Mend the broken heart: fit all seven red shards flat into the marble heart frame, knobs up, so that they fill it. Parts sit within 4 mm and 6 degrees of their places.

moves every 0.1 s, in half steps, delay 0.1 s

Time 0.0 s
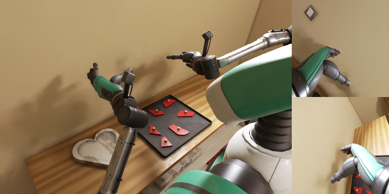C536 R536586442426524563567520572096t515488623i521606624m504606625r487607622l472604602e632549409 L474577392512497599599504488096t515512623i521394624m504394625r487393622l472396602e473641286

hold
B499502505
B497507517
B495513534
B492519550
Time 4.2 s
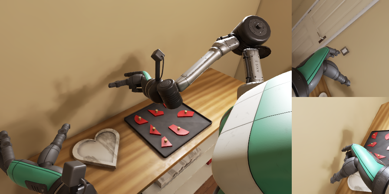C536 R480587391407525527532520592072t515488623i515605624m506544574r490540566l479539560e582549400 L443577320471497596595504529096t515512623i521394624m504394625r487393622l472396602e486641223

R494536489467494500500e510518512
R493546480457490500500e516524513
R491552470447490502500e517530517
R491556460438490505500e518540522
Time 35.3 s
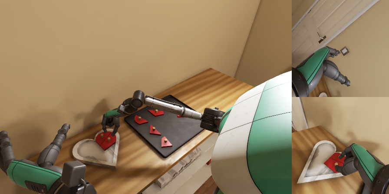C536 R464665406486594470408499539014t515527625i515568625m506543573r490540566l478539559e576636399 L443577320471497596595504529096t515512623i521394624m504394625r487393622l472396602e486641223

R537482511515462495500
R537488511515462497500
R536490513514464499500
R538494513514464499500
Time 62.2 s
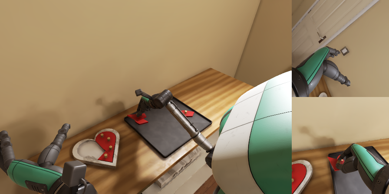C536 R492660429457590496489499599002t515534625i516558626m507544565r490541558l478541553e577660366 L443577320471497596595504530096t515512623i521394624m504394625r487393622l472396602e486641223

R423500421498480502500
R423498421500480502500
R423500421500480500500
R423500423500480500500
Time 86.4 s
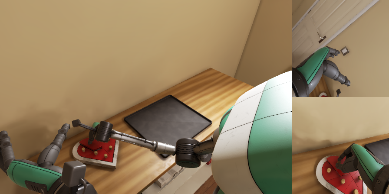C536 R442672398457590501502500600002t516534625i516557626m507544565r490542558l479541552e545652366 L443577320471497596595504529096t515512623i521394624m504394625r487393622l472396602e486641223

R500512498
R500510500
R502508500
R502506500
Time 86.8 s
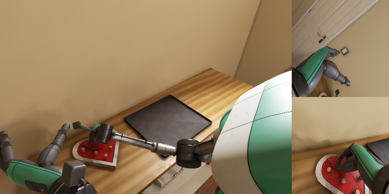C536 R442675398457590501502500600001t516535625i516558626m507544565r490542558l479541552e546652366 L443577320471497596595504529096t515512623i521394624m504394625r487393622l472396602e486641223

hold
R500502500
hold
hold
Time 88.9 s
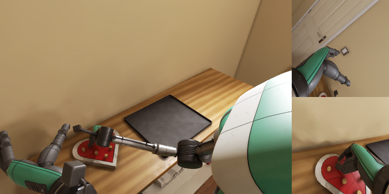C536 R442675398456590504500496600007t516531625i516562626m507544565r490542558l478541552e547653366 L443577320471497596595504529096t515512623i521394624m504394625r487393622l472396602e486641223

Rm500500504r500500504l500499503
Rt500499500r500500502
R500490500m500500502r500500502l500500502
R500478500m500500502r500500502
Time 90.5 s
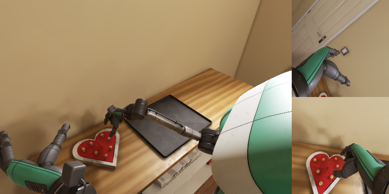C536 R468656403460590482451495587041t515508625i515585625m507544574r490540566l478539560e579651383 L443577320471497596596504529096t515512623i521394624m504394625r487393622l472396602e486641223

R601484525500474500500
R602486523498476500500
R596490522498480498500
R583492522500482498500
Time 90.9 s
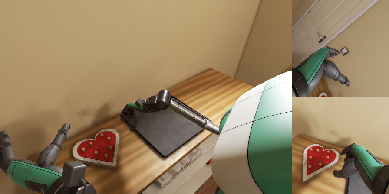C536 R486653407463590476438495578041t515508625i515585625m507544574r490540566l478539560e595648384 L443577320471497596596504529096t515512623i521394624m504394625r487393622l472396602e486641223

R564494518500486500500
R544498512498492500500
R525500507498496500500
hold
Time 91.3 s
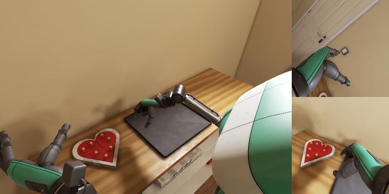C536 R500652410466590472430495571041t515508625i515585625m507544574r490540566l478539560e607647379 L444577320471497596596504529096t515512623i521394624m504394625r487393622l472396602e486641223

hold
hold
hold
hold
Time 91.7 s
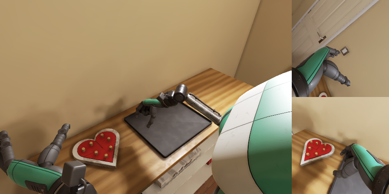C536 R501652410466590472429495571041t515508625i515585625m507544574r490540566l478539560e607647379 L443577320471497596595504529096t515512623i521394624m504394625r487393622l472396602e486641223

hold
hold
R500500500
hold
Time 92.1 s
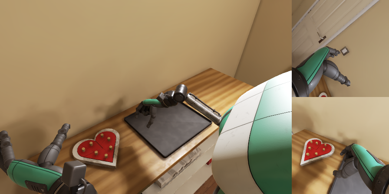C536 R501652410466590472429495571041t515508625i515585625m507544574r490540566l478539560e607647379 L443577320471497596595504529096t515512623i521394624m504394625r487393622l472396602e486641223

hold
hold
hold
hold
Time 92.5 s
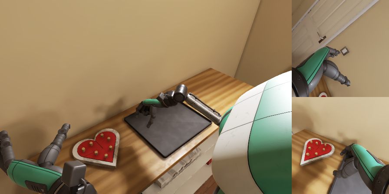C536 R501652410466590472430495571041t515508625i515585625m507544574r490540566l478539560e607647379 L443577320471497596595504529096t515512623i521394624m504394625r487393622l472396602e486641223

done
